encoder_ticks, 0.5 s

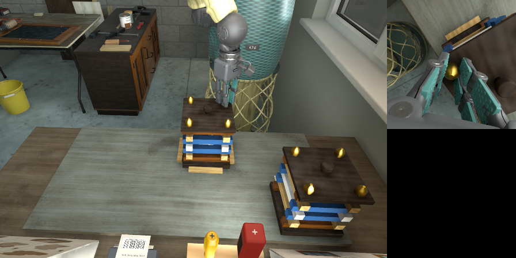R joints 152 17 26 127 -42 -41 3, 569 -114 1045, 0 1 -100, 73 -68 0, 21. Torso joints 644. Base. Camera 1261 -151 1514, -74 -8 -67, -11 99 0
3777,2247,2342,3488,1572,1582,2086,21,644,0,0,2048

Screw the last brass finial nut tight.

3819,2150,2270,3490,1732,1648,2423,0,644,0,0,2048
